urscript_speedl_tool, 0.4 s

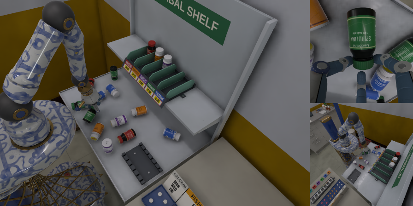R -274 927 761, 10 98 18, -50 -11 86, 37, tips 0 -26 147, 28 17 148, -18 11 147. Base. Camera 1728, 4 76 65, 100 -5 0

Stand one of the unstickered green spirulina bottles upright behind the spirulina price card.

speedl(in_tool([-0.188, -0.073, -0.153, -0.20, -0.43, 0.23]), a=5)
rq_move(216)
set_thumb([0.000, 0.000, 0.000])
set_index([0.000, 0.000, 0.000])
set_middle([0.000, 0.000, 0.000])
set_base([0.000, 0.000, 0.000])
